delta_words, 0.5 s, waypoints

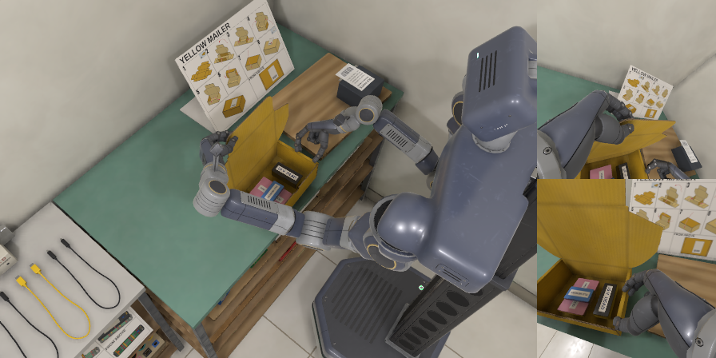R 120 1167 825, -34 81 -47, -74 7 67, 50, tips 16 14 125, 24 79 125, 7 79 125, -10 40 66, -22 39 59. L -98 976 737, 58 37 72, 80 -10 -59, 0, tips 16 -42 124, 24 -53 125, 6 -53 125, -10 -40 61, -21 -40 55. Base. Camera 2039, 0 85 53, 100 0 0

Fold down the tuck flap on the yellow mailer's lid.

R down 8 near 1 tipaway 1 close 15t487504498i500500501m500500500r500500500l500500500 L right 1 up 1 near 1 tipaway 2 tipleft 2t506462477i495520490m499519488r499498495l500498495 B500500500
